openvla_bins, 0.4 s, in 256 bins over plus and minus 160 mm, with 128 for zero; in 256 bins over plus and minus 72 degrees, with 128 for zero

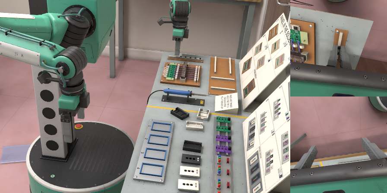R -206 87 1178, -4 85 52, 16 -51 85, 110. L 153 -210 1909, -5 91 42, 18 -41 90, 7. Base. Camera 1621, 3 -85 -52

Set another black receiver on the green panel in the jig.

128 128 128 128 128 128 255 121 125 104 131 99 111 11 128 128 128
